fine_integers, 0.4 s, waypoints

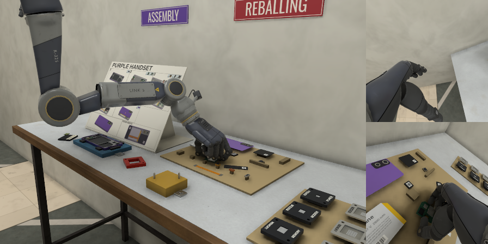R 362 -544 4, 17 -2 -98, -12 -99 0, 19, tips 17 22 107, 17 69 107, 6 44 71, -10 40 63, -21 39 57. L 493 278 446, 0 0 -100, -100 0 0, 96, tips 15 12 123, 21 -106 124, 4 -106 125, -13 -107 122, -28 -104 102. Base. Camera -424 -785 335, 89 38 -25, 40 -92 1
36242,-54429,367,31129,-1914,2736,1946,1736,2209,10664,1694,6949,10748,640,4362,7075,-999,3993,6294,-2101,3948,5657,49311,27825,44554,22187,-22186,-12,9600,1509,1203,12307,2107,-10567,12423,400,-10620,12530,-1251,-10690,12154,-2811,-10438,10221,0,0,0

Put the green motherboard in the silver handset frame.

36242,-54429,1767,31106,-1960,2689,481,1699,2760,10467,1787,6179,10469,640,4365,6669,-997,3994,5942,-2078,3969,5363,49298,27870,44548,22191,-22193,1,9600,1509,1203,12307,2107,-10567,12423,400,-10620,12530,-1251,-10690,12154,-2811,-10438,10221,-34,-33,-1
